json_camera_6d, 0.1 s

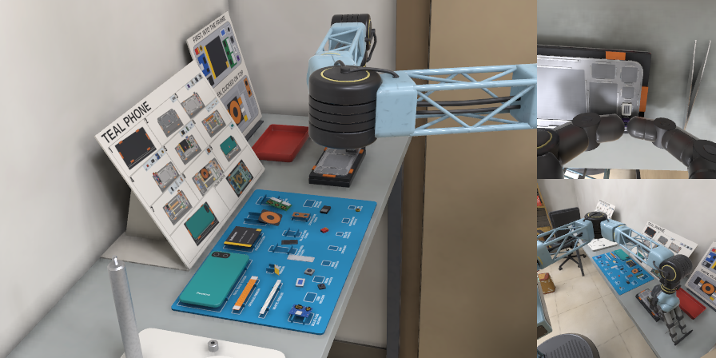R 207 -78 1707, 9 88 47, 31 -48 82, 2, tips 0 -14 158, 30 121 160, 0 11 160, -30 121 160. Camera 759, -7 -88 -46
{"arm": {"position": [0.207, -0.078, 1.707], "rotation": [-0.946, -0.071, 0.318, 0.312, -0.478, 0.821], "gripper": 0.002, "thumb": [0.000, -0.014, 0.158], "index": [0.030, 0.121, 0.160], "middle": [0.000, 0.011, 0.160], "ring": [-0.030, 0.121, 0.160]}}

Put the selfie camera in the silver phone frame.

{"arm": {"position": [0.209, -0.077, 1.708], "rotation": [-0.947, -0.089, 0.307, 0.313, -0.457, 0.833], "gripper": 0.000, "thumb": [0.000, -0.014, 0.157], "index": [0.030, 0.121, 0.160], "middle": [0.000, 0.009, 0.159], "ring": [-0.030, 0.121, 0.160]}}
